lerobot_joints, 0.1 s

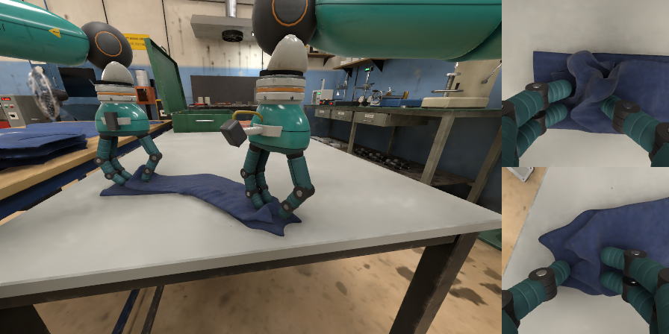R joints 101 45 -71 112 81 -90 47, 430 -35 25, 0 1 -100, 74 67 1, 26, tips 0 -22 145, 12 21 146, -12 21 147. L joints 93 68 -65 97 -94 87 -33, 541 248 25, -1 1 -100, 13 -99 -1, 25, tips 0 21 146, 12 -20 147, -12 -23 147. Torso joints 370. Base. Head 0 20. Camera 187 0 173, 94 0 -34, 0 -100 0
{"right_j1.pos": 101.1, "right_j2.pos": 44.6, "right_j3.pos": -70.8, "right_j4.pos": 112.0, "right_j5.pos": 81.3, "right_j6.pos": -90.2, "right_j7.pos": 47.1, "right_grip.pos": 21, "right_thumb_x.pos": 0.0, "right_thumb_y.pos": -22.1, "right_thumb_z.pos": 145.5, "right_index_x.pos": 11.5, "right_index_y.pos": 20.9, "right_index_z.pos": 146.4, "right_middle_x.pos": -11.5, "right_middle_y.pos": 20.9, "right_middle_z.pos": 146.7, "left_j1.pos": 93.0, "left_j2.pos": 68.1, "left_j3.pos": -64.9, "left_j4.pos": 96.7, "left_j5.pos": -94.2, "left_j6.pos": 86.9, "left_j7.pos": -32.5, "left_grip.pos": 20, "left_thumb_x.pos": 0.0, "left_thumb_y.pos": 21.0, "left_thumb_z.pos": 145.9, "left_index_x.pos": 11.5, "left_index_y.pos": -19.8, "left_index_z.pos": 146.7, "left_middle_x.pos": -11.5, "left_middle_y.pos": -23.4, "left_middle_z.pos": 146.9, "t1.pos": 370.2, "forward.pos": 0.0, "left.pos": 0.0, "turn_left.pos": 0.0, "pan.pos": 0.0, "tilt.pos": 20.0}

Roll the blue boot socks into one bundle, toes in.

{"right_j1.pos": 100.9, "right_j2.pos": 44.9, "right_j3.pos": -70.7, "right_j4.pos": 112.6, "right_j5.pos": 81.3, "right_j6.pos": -90.2, "right_j7.pos": 47.3, "right_grip.pos": 27, "right_thumb_x.pos": 0.0, "right_thumb_y.pos": -26.3, "right_thumb_z.pos": 145.5, "right_index_x.pos": 11.5, "right_index_y.pos": 25.3, "right_index_z.pos": 146.3, "right_middle_x.pos": -11.5, "right_middle_y.pos": 25.2, "right_middle_z.pos": 146.7, "left_j1.pos": 92.8, "left_j2.pos": 68.5, "left_j3.pos": -64.8, "left_j4.pos": 96.8, "left_j5.pos": -94.1, "left_j6.pos": 86.8, "left_j7.pos": -32.8, "left_grip.pos": 26, "left_thumb_x.pos": 0.0, "left_thumb_y.pos": 25.1, "left_thumb_z.pos": 146.0, "left_index_x.pos": 11.5, "left_index_y.pos": -24.2, "left_index_z.pos": 146.7, "left_middle_x.pos": -11.5, "left_middle_y.pos": -24.7, "left_middle_z.pos": 146.9, "t1.pos": 370.2, "forward.pos": 0.1, "left.pos": -0.2, "turn_left.pos": 0.0, "pan.pos": 0.1, "tilt.pos": 20.0}
